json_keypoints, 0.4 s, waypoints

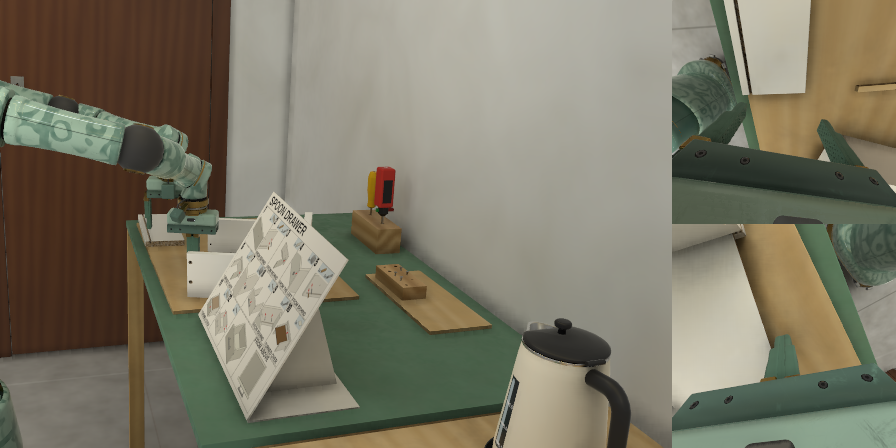R 545 -164 43, 2 -1 -100, -83 56 -2, 0. L 569 31 75, 3 -1 -100, 86 -50 3, 100. Base. Camera -136 -1708 644, 55 79 -28, 83 -56 7
{"right": {"points": [542.7, -162.5, 163.1, 552.9, -169.3, 43.3, 536.3, -158.1, 43.0]}, "left": {"points": [566.0, 32.5, 195.2, 620.8, 0.7, 77.0, 517.5, 60.8, 73.4]}, "base": [0.0, 0.0, 0.000]}

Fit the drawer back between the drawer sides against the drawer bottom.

{"right": {"points": [538.1, -158.6, 191.3, 548.0, -165.4, 71.5, 531.4, -154.2, 71.1]}, "left": {"points": [579.8, 116.0, 201.5, 641.8, 95.6, 81.8, 518.6, 135.6, 81.3]}, "base": [0.1, 0.0, 0.000]}
